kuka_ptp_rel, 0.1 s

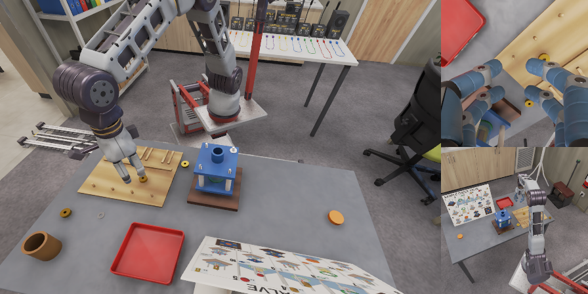R joints 53 27 85 0 68 113, 674 -467 973, 0 1 -100, -97 -24 0, 26, tips 18 -21 146, 18 21 146, -18 20 146, -18 -20 147. Torso joints 291. Base. Camera 1062 -397 1422, -60 31 -73, 43 90 4

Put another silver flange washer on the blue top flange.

PTP_REL {A1 1.34, A2 2.94, A3 -2.56, A4 0.00, A5 -0.38, A6 -1.34}
GRIP(26.0)
